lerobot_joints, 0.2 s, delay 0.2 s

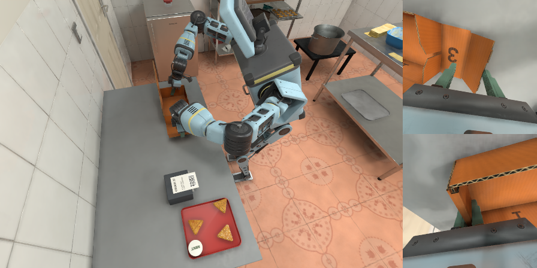R joints 134 32 -120 106 80 -59 71, 550 -149 35, 34 3 -94, -11 99 -1, 9. L joints 136 45 -115 104 107 -65 59, 508 194 74, 4 -23 -97, -10 97 -23, 61. Torso joints 415. Base. Camera 476 850 911, -7 -59 -81, -99 12 -1
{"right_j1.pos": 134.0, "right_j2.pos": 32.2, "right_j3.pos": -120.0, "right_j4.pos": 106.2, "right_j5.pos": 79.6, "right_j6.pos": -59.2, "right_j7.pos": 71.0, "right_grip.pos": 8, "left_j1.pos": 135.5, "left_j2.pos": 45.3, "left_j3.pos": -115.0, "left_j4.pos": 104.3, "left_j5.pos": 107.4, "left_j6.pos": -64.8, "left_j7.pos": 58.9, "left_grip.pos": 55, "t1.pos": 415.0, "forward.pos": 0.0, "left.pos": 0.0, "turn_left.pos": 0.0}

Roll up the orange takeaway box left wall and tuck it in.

{"right_j1.pos": 133.6, "right_j2.pos": 31.7, "right_j3.pos": -120.2, "right_j4.pos": 106.1, "right_j5.pos": 79.1, "right_j6.pos": -58.9, "right_j7.pos": 71.6, "right_grip.pos": 0, "left_j1.pos": 131.6, "left_j2.pos": 49.8, "left_j3.pos": -117.2, "left_j4.pos": 104.7, "left_j5.pos": 105.4, "left_j6.pos": -59.9, "left_j7.pos": 53.8, "left_grip.pos": 64, "t1.pos": 413.9, "forward.pos": 0.0, "left.pos": 0.1, "turn_left.pos": 0.0}
